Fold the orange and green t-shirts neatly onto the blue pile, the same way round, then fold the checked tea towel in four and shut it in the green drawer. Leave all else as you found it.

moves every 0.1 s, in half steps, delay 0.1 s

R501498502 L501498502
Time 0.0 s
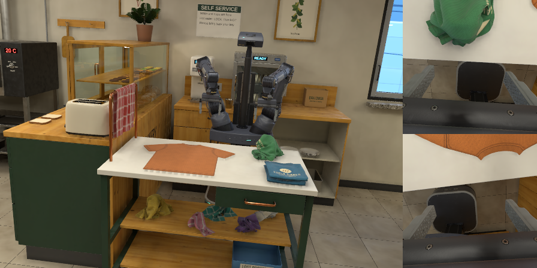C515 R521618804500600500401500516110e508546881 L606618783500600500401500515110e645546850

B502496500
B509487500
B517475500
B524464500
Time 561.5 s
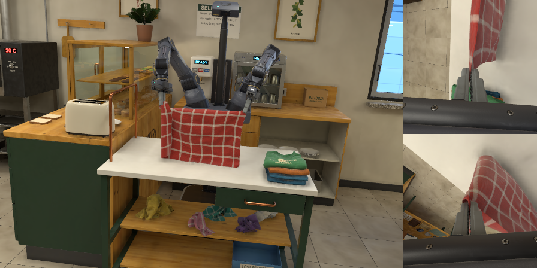C515 R452594724507590457574524563002e447517824 L562594707470588463513542590003e607518798

R507538548506500500500 L508538550508502500500
R507538548508500500500 L507538548506502500500
R507538548509500498500 L507538548507500498500
R505538547507500498500 L507538548507500498500
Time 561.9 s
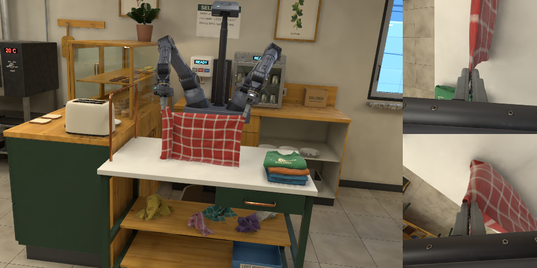C515 R454602734508592462574520564002e446515827 L563602717470590468514537592003e609516801

R506538545506500500500 L508536546506500500500
R507538548506500500500 L508538546507500498500
R508538546506500500500 L508538546507500498500
R506540545504500499500 L508540546
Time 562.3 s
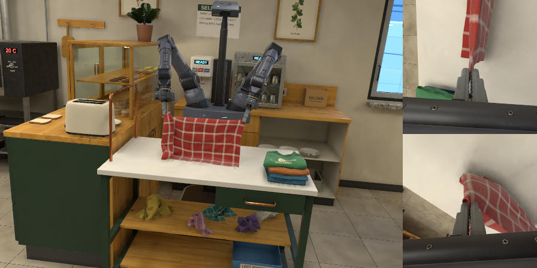C515 R455611744509594466574516565002e446513830 L565611727471592473515532594003e611515803

R504542543504500499500 L508542544504500501500
R505542541 L506544543
R506544543 L504544543502500499500
R506544543 L507544541
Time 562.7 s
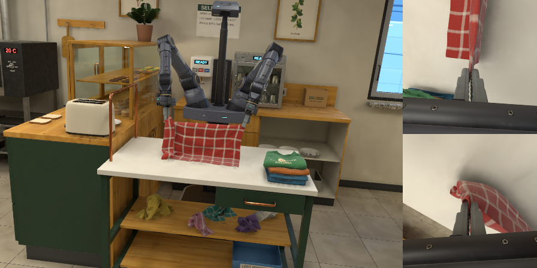C515 R457621753509595469574514565002e445513830 L566621736471592475515530594003e612515803

R504544543502500501500e493508494 L507544541
R504544543 L506544543502500501500
R505544541 L506544543
R507544541502500499500 L508544544502500499500
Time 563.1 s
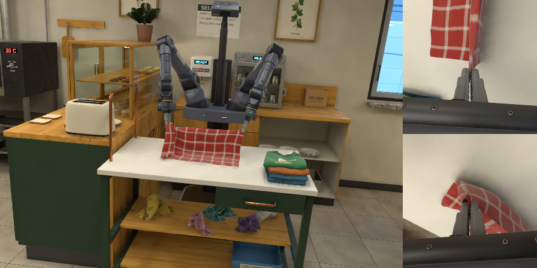C515 R458631762509595469574514565002e444514830 L568631745471593476515529595003e613516802

R507544541 L507542541502500499500
R504538537502500501500 L506536537
R503530532502500501500 L506530531502500501500
R504528530 L504530528
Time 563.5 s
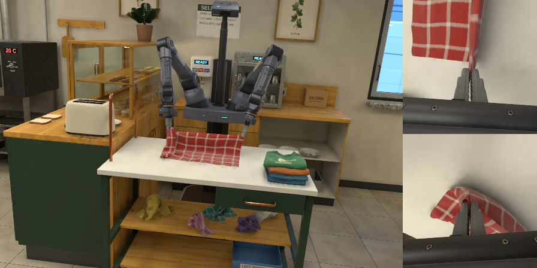C515 R459641771510595471574512566002e445517826 L569641754472593478515527595003e612519799

R504528528502500501500 L504528528502500499500
R504528530 L504528530
R502526528502502501500 L504528528
R504528528 L506528529502500499500
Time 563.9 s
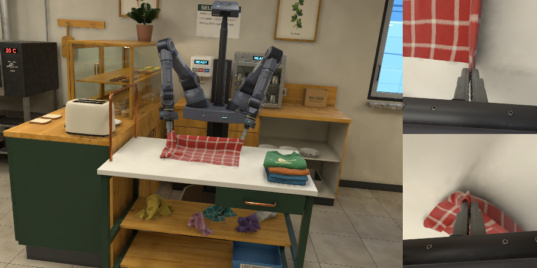C515 R460646776510596472575512566002e446518823 L570646759472594479515526595003e611521797

R504530530502500501500 L504528528
R504528530504500499500 L504528528502500501500
R504528528 L504526528
R504520528 L506520529
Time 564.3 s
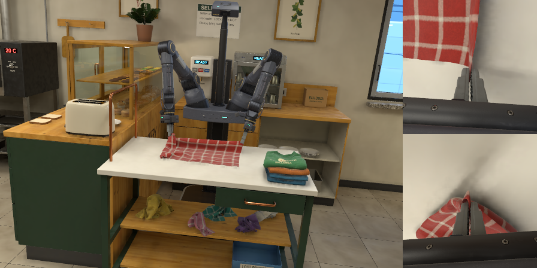C515 R461653782510596474575510565002e448521818 L571653765472594480515525596003e609524793

R504514530 L504514530
R504512530 L504512530
R502512530 L504512530
R504514530e513508483 L506514531
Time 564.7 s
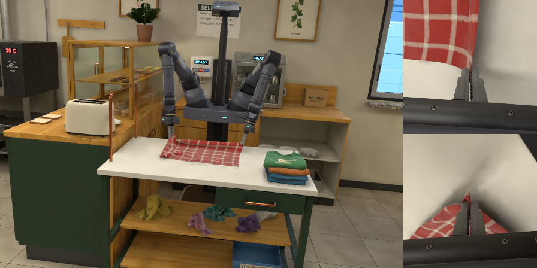C515 R462657788510596474575510565002e449523815 L572656771472594480515525596003e608526791

R504512530 L504512530
R504512530 L506512529
R504512528 L504512528
R503506518 L503506518
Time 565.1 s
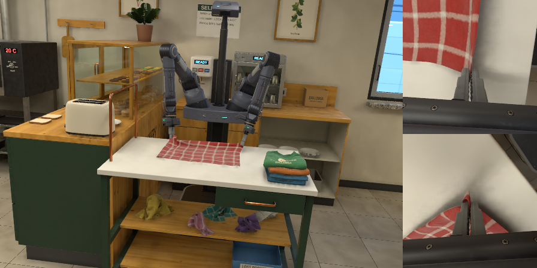C515 R463660794510596474575510565002e451525812 L573659777472594480515525596003e606528789

R500502508
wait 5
R500498500
hold
hold
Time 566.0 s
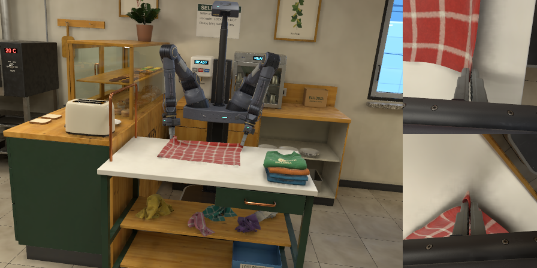C515 R463660795510596474575510566002e452526811 L573660779472594480515525596003e606528788

R499500502
hold
R499504502 L501504502
R501510504 L503510505
R500516506 L502512507
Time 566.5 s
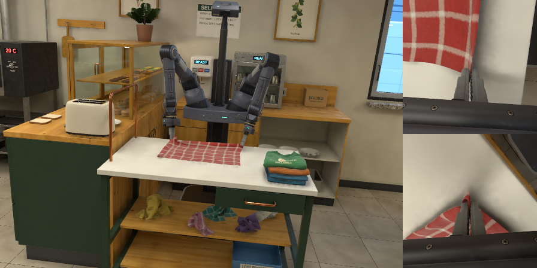C515 R463661796510596474575510566002e452527810 L573661779472594480515525596003e605529787

R500518508 L502512507
R500514508500500500510 L502510507
R500506506500500500507
hold
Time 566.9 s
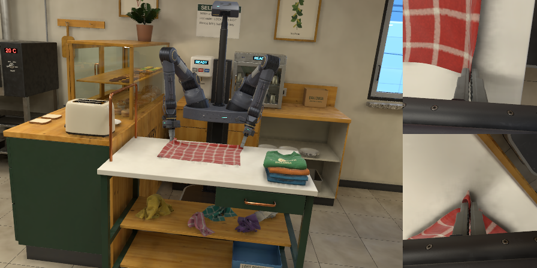C515 R463664796510596474575510565002e452530807 L573663780472594480515525596003e605532786

hold
hold
hold
hold
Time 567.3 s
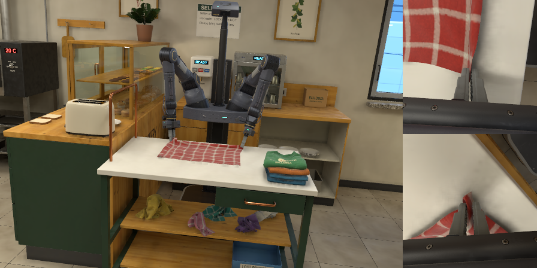C515 R463664797510596474575510565009e452530807 L573663780472594480515525596003e605532786

hold
hold
hold
hold
hold
hold
hold
hold
hold
hold
hold
hold
R500500500
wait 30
R501498502500500500508
hold
hold
R499500502
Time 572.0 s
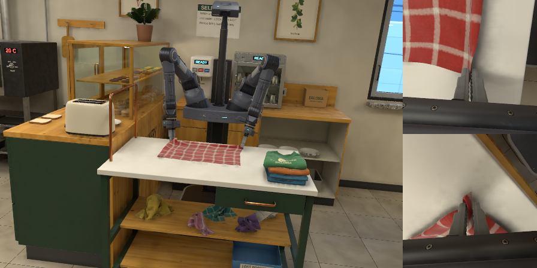C515 R463664797510596474575510566009e452530807 L573663780472594480515525596003e605532786

hold
hold
R499498502499500502509
hold
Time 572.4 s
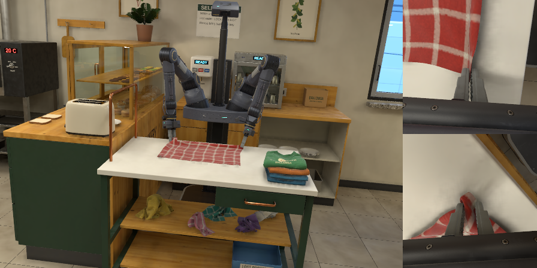C515 R463665797510596474575510566017e451530807 L573663780472594480515525596003e605532786

R500500500500500500500
hold
R499490502500498500503
R501474504501496502500
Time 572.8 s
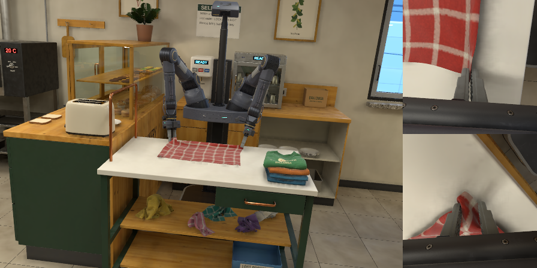C515 R463664796510596474575510566029e452529808 L573663780472594480515525596003e605532786

R500464506503494505503
R500460506503492505500
R500460506503492505503
R501460504503494505500
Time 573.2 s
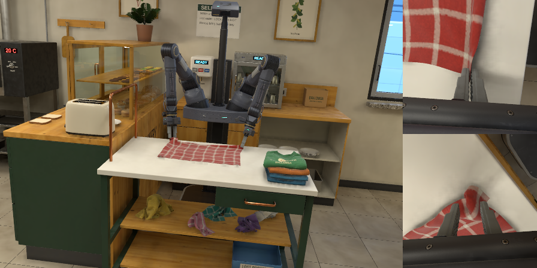C515 R463657797508597477571511570035e454521814 L573663780472594480515525596003e605532786

R504464495503488505513
R507472477504478507500
R511474462505472510513
R515476456505470510500
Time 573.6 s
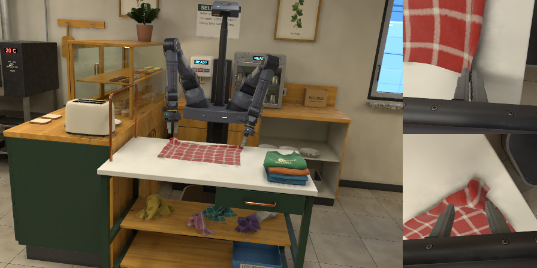C515 R464650795506598480563512576048e456516818 L573663780472594480515525596003e605532786

R514476458504470509513
R512476458504470509500e494498507
R512476460505470510513
R512476458505470510500
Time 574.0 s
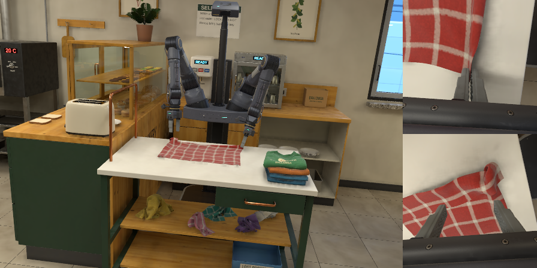C515 R467645786503599485543512589074e457513820 L573663780472594480515525596003e605532786

R512476458504470509513
R512478460504470509500
R511482470504476507500
hold
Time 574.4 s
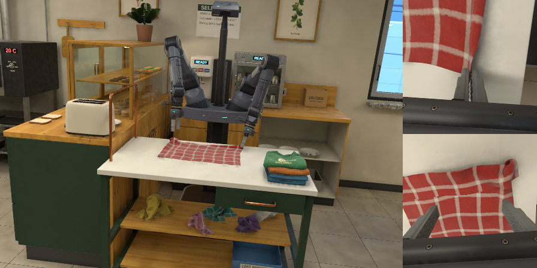C515 R469640776499599489521511597099e457514820 L573663780472594480515525596003e605532786

R502498499500498500500
hold
hold
R508520473502500492503
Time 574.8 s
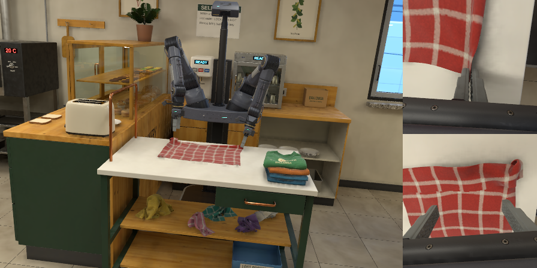C515 R470639774498599490515510598099e457514819 L573663780472594480515525596003e605532786

R516542444506500485500
R519550433507498483500
R521548435504498485505
R523546436504500485500e472582454
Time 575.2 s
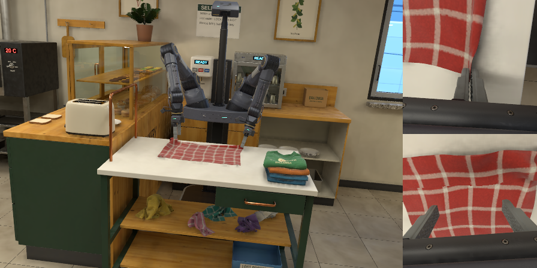C515 R473648762508600494515505599103e452525811 L573663780472594480515525596003e605532786

R520546437506500485500e475586457
R509538463503500490500
R503530488
R499526502
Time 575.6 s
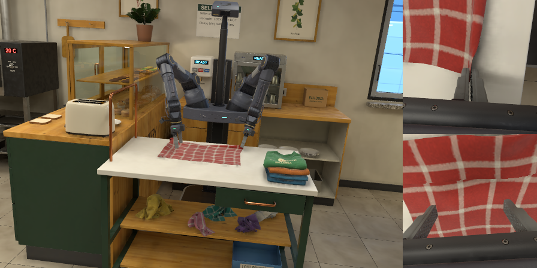C515 R476658751517599498515500599104e448541803 L573663780472594480515525596003e605532786

R497528503
R498528501500500500500
R495524503
R482516505
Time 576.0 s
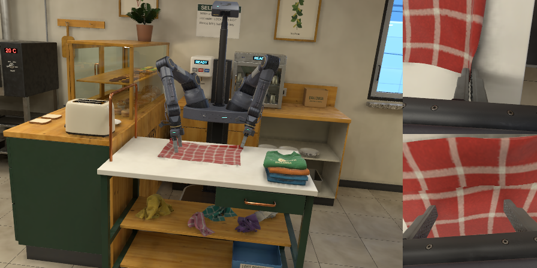C515 R476664751517599497515500599104e448545801 L573663780472594480515525596003e605531786

R467504505
R462498508
R462496508
R462498508
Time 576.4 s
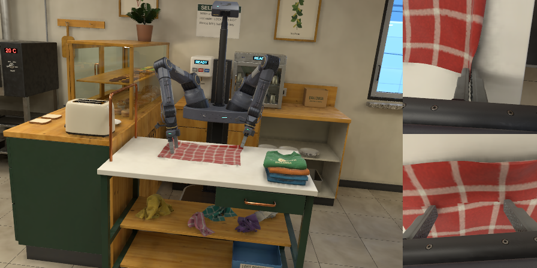C515 R468665753517599497516500599104e443547802 L573663780472594480515525596003e605532786

R461498505
R463500506
R462498508
R462498508
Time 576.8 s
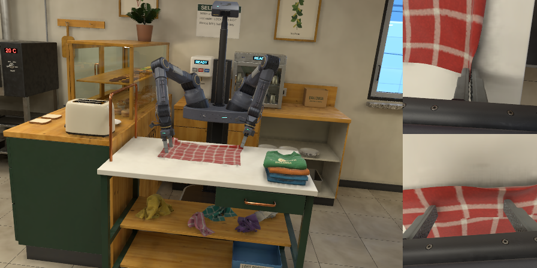C515 R461665754517599497515500599104e440547805 L573663780472594480515525596003e605532786

R460498507
R463498506e475510516
R463498506
R462500508
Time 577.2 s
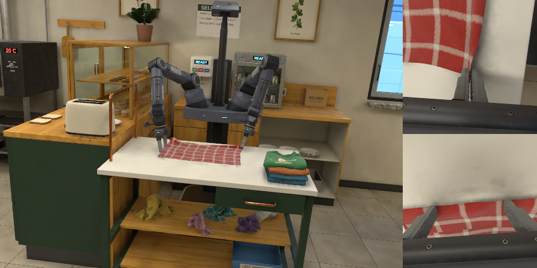C515 R452665755517599497515500599104e435548808 L573663780472594480515525596003e605532786

R462500508
R460498507
R463498506
R462500508
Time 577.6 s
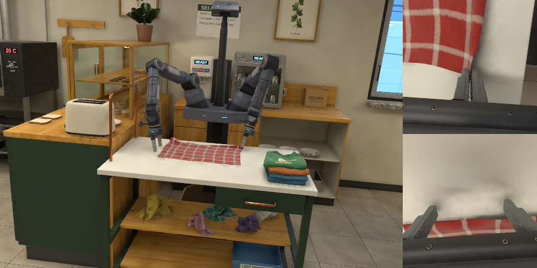C515 R444665757517599497515500599104e431549811 L573663780472594480515525596003e605532786

R465500507
R463498506
R463498506
R462498508
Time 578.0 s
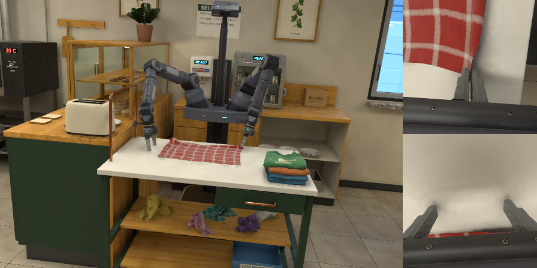C515 R435665758517599497515500599104e428551814 L573663780472594480515525596003e605532786

R469496508
R490482512
R515464515
R526456518
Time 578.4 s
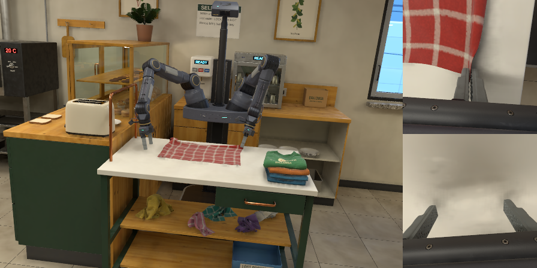C515 R431663760517598497515500599104e425550816 L573663780472594480515525596003e605532786

R528458518e506462516
R528458518
R530458519
R547468524
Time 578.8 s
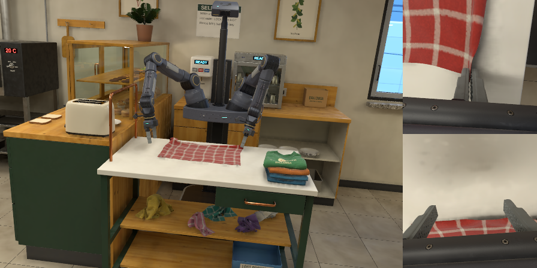C515 R436654763517599497515500599104e427541820 L573663780472594480515525596003e605532786

R566478531
R572484537
R576484539
R576484539
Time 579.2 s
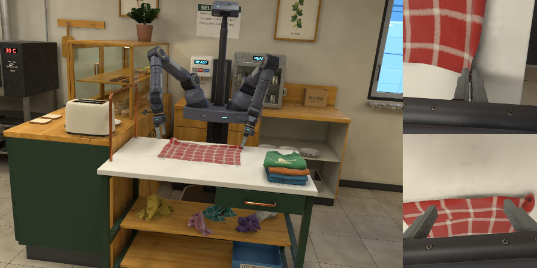C515 R450649770517599497515500599104e432532821 L573663780472594480515525596003e605532786

R571484535e525472501
R544488521
R514496508
hold
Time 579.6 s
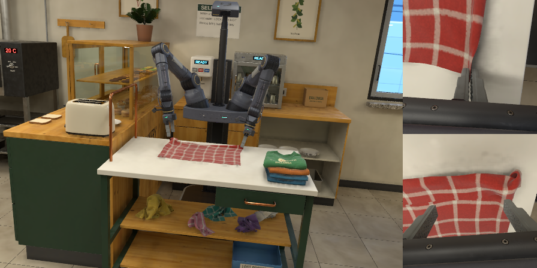C515 R462647775517599497516500599104e438526822 L573663780472594480515525596003e605532786

hold
R520514487500492506497
R539530474501484513494
R545536467500482515500
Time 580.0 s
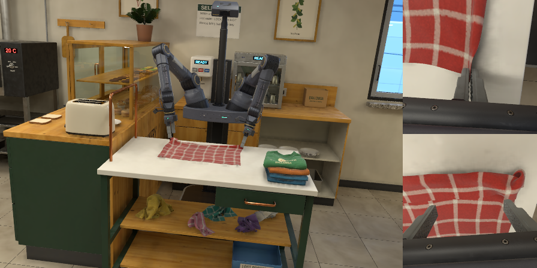C515 R466650772513599499509500600104e442528815 L573663780472594480515525596003e605532786

R542536468500482515490
R544536471499482516500
R541536472499484516500
R524530482500490508500
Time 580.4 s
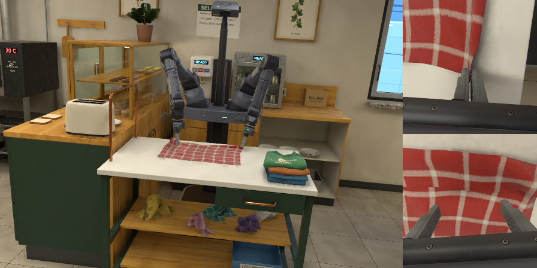C515 R474658766502600500498500600094e452532805 L573663780472594480515525596003e605532786

R504522495
R493520502500500500500
R496520501
R498520499
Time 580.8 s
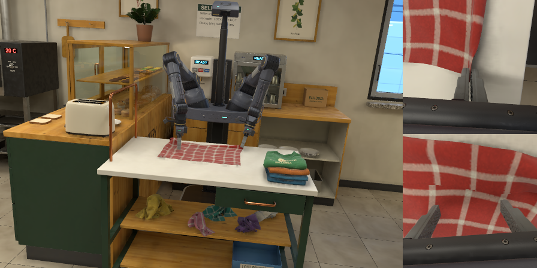C515 R475663764500600500495500600094e457536800 L573663780472594480515525596003e605532786

R494518500
R483510501
R471502498
R466498496e471508508
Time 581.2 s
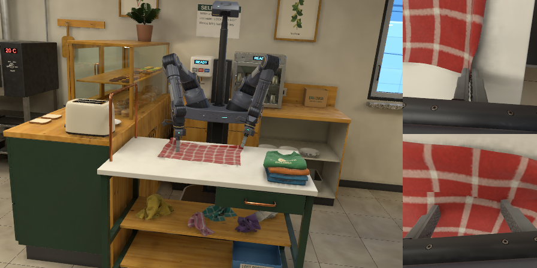C515 R473666764500600500495500600094e457539799 L573663780472594480515525596003e605532786

R465498498e470508510
R465498498e474506509
R465500498e477506508
R465498498e477508508
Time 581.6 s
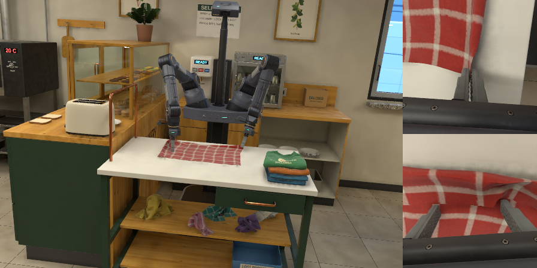C515 R465666763500600500495500600094e451541801 L573663780472594480515525596003e605532786

R465498498e476508510
R465498498
R466500496
R466500496
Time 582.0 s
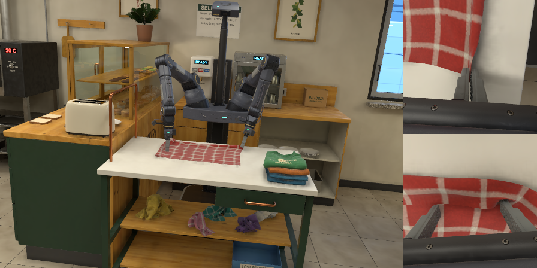C515 R456666762500600500495500600094e445542804 L573663780472594480515525596003e605532786

R467498499
R465498498
R466500496
R467500499
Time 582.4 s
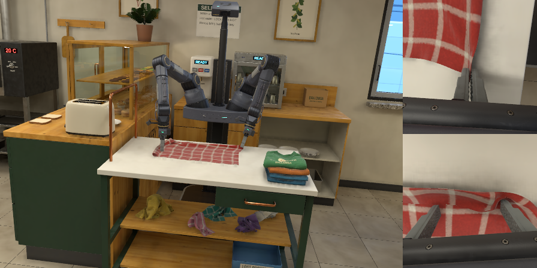C515 R450666761500600500495500600094e441543805 L573663780472594480515525596003e605532786

R467498499
R465500498
R463500498
R467500499
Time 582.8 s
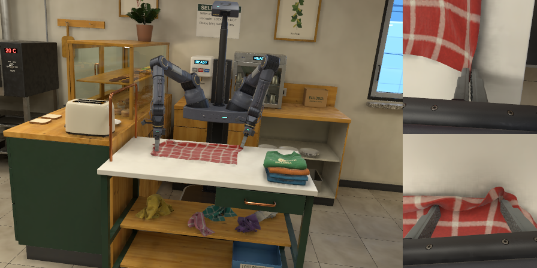C515 R442666761500600500495500600094e438545807 L573663780472594480515525596003e605532786

R466500496
R466498496
R466498496e480512511
R467500499e480514511
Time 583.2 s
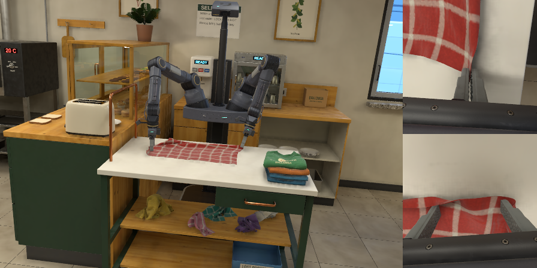C515 R434666760500600500495500600094e433547810 L573663780472594480515525596003e605532786

R471496500
R493476504
R512452508
R526442512
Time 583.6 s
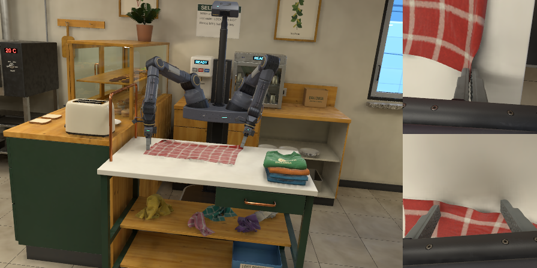C515 R431663760500600500495500600094e431547812 L573663780472594480515525596003e605532786

R530444513
R537456517499504496500
R545464523499508489500
R549468526499510487500
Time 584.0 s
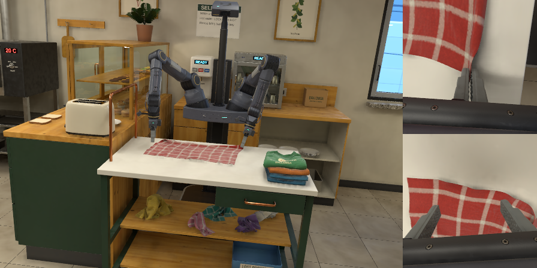C515 R438652763502600500497501600094e434536816 L573663780472594480515525596003e605532786

R549468525499512487500
R551468525499510487500e497476524
R547470524499510489500e495480524
R529482515500506494500e499488512
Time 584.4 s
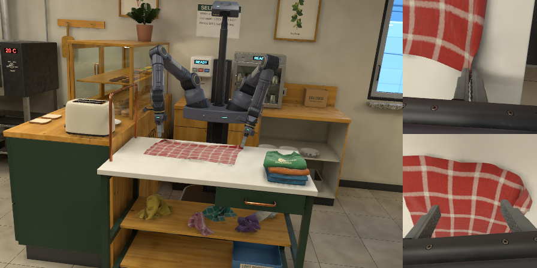C515 R449646768511599498505501600094e435530821 L573663780472594480515525596003e605532786

Re499498502
R503500503501500498500
hold
R501500504500498500493
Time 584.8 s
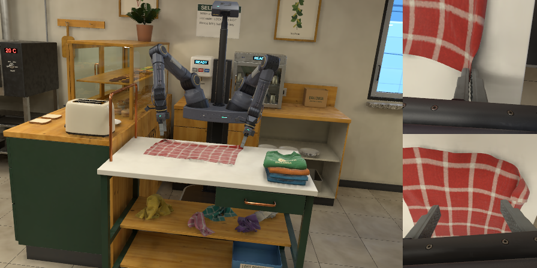C515 R451644769513599498507501600094e434528823 L573663780472594480515525596003e605532786

R503502511498484501500
R508506523497472503486
R509508527496466505500
R511510528496464505479
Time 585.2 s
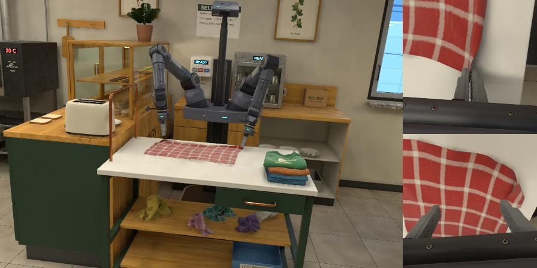C515 R453646773512599498489503599080e434528824 L573663780472594480515525596003e605532786

R511508528496464505500
R509508527498464506493
R509508526496466505500
R511510528496466505493
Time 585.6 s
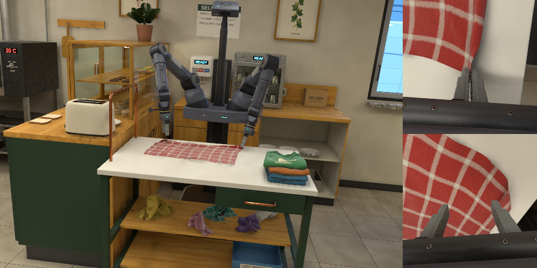C515 R454648778508600499466504594066e435527824 L573663780472594480515525596003e605532786

R511508528496464505500
R511508528496464505493
R509508527496466505500
R509510527498464506493
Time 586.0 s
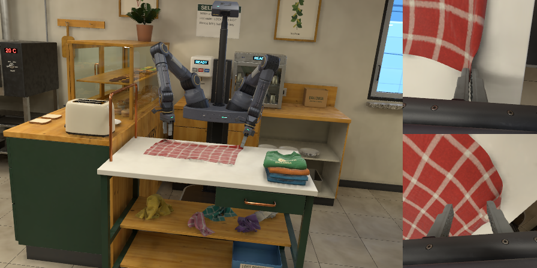C515 R457650784505600498442505581052e436526824 L573663780472594480515525596003e605532786

R511510528498464506500e503500497
R511510528496466505492
R511508528496466505500
R511508528496464505493
